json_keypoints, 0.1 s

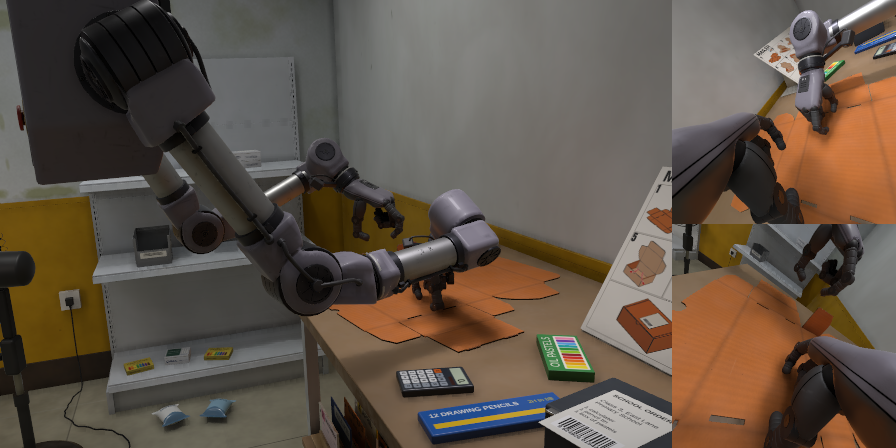R 549 -82 4, 0 1 -100, 32 95 1, 33, tips 16 14 111, 24 80 112, 5 44 75, -11 40 67, -27 37 60. L 553 91 102, 11 -12 -99, -62 76 -17, 33, tips 15 -13 111, 24 -79 112, 5 -44 75, -11 -40 66, -27 -37 60. Base. Camera -65 -916 387, 44 87 -21, 89 -46 -5
{"right": {"points": [548.9, -83.1, 123.7, 540.5, -107.1, 3.4, 557.6, -56.8, 4.0], "thumb": [15.6, 13.6, 110.7], "index": [23.8, 79.6, 112.2], "middle": [5.0, 43.7, 74.6], "ring": [-11.3, 40.0, 66.6], "little": [-27.0, 37.5, 59.7]}, "left": {"points": [539.0, 105.6, 219.9, 535.9, 111.4, 97.1, 569.3, 70.5, 106.0], "thumb": [15.4, -13.0, 111.0], "index": [23.8, -79.5, 112.3], "middle": [5.0, -43.5, 74.7], "ring": [-11.3, -39.9, 65.6], "little": [-27.0, -37.5, 59.7]}, "base": [0.0, 0.0, 0.000]}

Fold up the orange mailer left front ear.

{"right": {"points": [544.9, -82.7, 111.3, 536.1, -108.0, -8.7, 553.1, -57.3, -8.7], "thumb": [12.7, 14.5, 112.6], "index": [23.7, 81.4, 114.3], "middle": [5.0, 43.7, 74.7], "little": [-26.7, 37.5, 59.6]}, "left": {"points": [498.4, 139.2, 207.6, 494.2, 144.9, 84.9, 527.2, 104.2, 93.4], "thumb": [16.2, -13.8, 111.0], "index": [23.8, -80.2, 112.5], "ring": [-11.3, -39.9, 65.5], "little": [-26.7, -37.5, 59.6]}, "base": [0.0, -0.1, -0.001]}
